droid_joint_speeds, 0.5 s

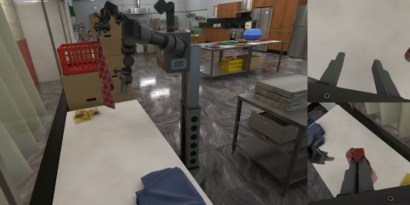R joints 120 24 -81 91 -62 20 109, 569 -9 1503, 29 64 -71, 91 -41 0, 3. L joints 115 31 -121 134 -70 -13 27, 456 247 1169, 29 8 -95, 31 -95 1, 49. Torso joints 938. Base. Camera 475 1471 1604, -16 -90 -40, -98 20 -5

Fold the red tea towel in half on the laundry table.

[0.07, -0.17, -0.04, -0.07, -0.14, -0.35, 0.48, 0.95, -0.06, -0.10, 0.05, 0.03, 0.00, -0.37, -0.22, 0.55, 0.000, 0.000, 0.000, 0.000]
